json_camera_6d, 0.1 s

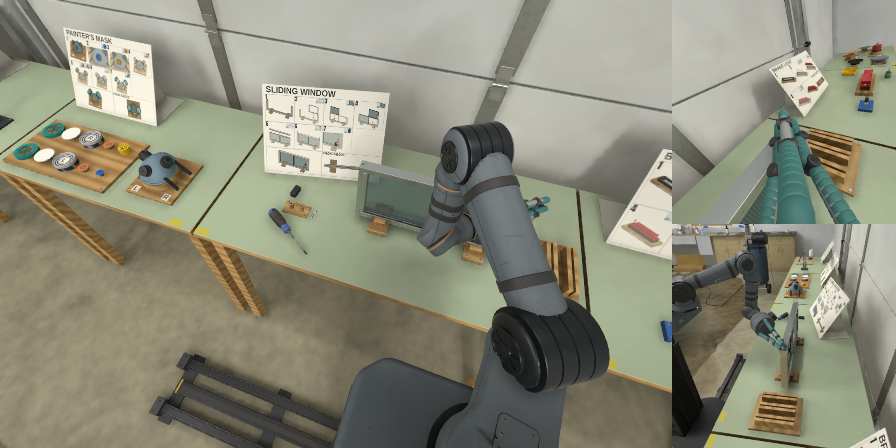R 499 -48 794, 93 -25 27, 36 40 -85, 11. Base. Camera 880, 0 -57 -82
{"arm": {"position": [0.499, -0.048, 0.794], "rotation": [-0.102, -0.883, -0.459, 0.355, 0.398, -0.846], "gripper": 0.011}, "base": [0.000, 0.000, 0.000]}

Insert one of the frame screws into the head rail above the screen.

{"arm": {"position": [0.499, -0.047, 0.796], "rotation": [-0.105, -0.883, -0.458, 0.353, 0.397, -0.847], "gripper": 0.000}, "base": [0.000, 0.000, 0.000]}
